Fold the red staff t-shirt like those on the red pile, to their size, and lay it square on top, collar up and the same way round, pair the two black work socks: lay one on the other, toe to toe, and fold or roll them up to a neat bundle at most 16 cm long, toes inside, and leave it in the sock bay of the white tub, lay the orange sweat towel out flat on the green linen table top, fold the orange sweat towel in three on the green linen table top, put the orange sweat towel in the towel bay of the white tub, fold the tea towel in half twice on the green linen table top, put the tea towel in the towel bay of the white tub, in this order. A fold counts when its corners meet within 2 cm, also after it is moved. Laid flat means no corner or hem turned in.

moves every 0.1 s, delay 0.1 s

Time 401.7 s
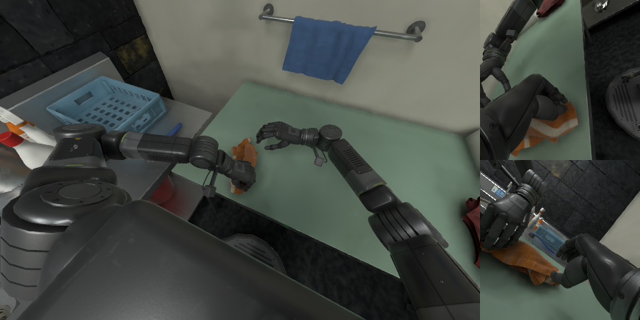C556 R517624351431571515431429515034t515522624i521571626m504572625r487572622l473574609e585600269 L498638313501600500400501499000t515463625i523448626m503448626r487453622l473451609e396582317 E526554

L501487501
L501491500
hold
L501497499
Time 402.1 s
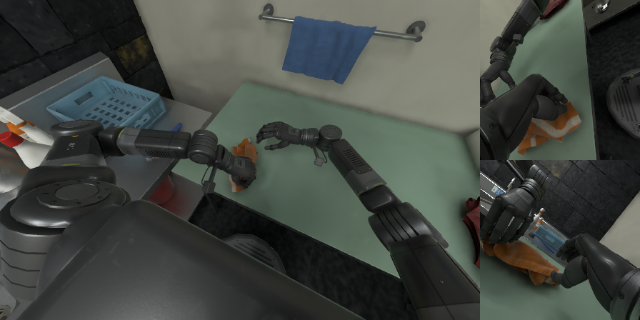C556 R517624351431571515431429515034t515522624i521571626m504572625r487572622l473574609e585600269 L498634313501600500400501499000t515463625i523448626m503448626r487453622l473451609e396580318 E526554

hold
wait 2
L501497499
L501495500500501499500
L502490500500502497500
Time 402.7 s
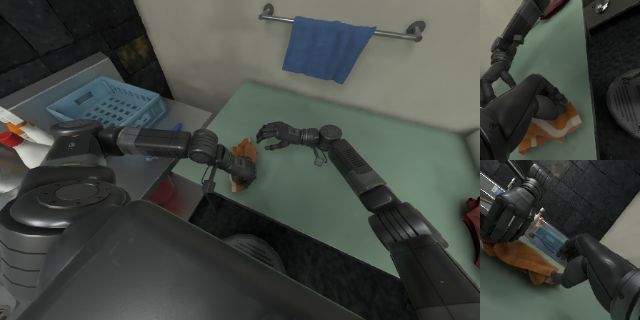C556 R517624351431571515431429515034t515522624i521571626m504572625r487572622l473574609e585600269 L498633313501600500400501499000t515463625i523448626m503448626r487453622l473451609e396580318 E526554

L503485501500504496500
L503482501500505496500m502510495
L504480501500505495500
L504480501499505495500
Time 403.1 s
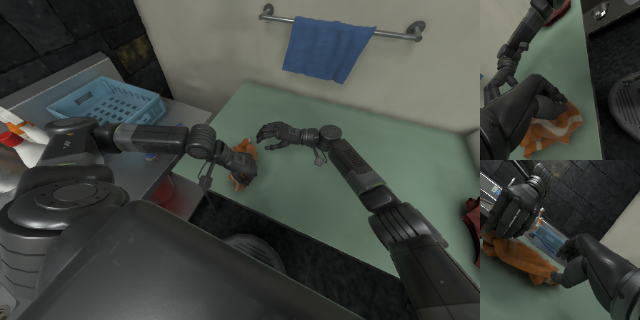C556 R517624351431571515431429515034t515522624i521571626m504572625r487572622l473574609e585600269 L499629314506600500400506504000t517462625i524448626m503450626r487453622l473451609e395578318 E526554

L504479501499505495500t502468485
L504480502499505495500
L504479502500505495500
L504480501500505495500
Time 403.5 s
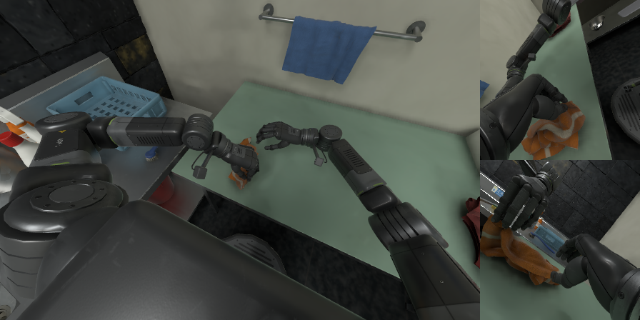C556 R517624351431571515431429515034t515522624i521571626m504572625r487572622l473574609e585600269 L501621315512599498401513510000t517462625i524447626m503449626r487453622l473451609e394575319 E526554

L504479501500505495500
L504480501499505495500
L504480501499505495500
L504481501499504495500
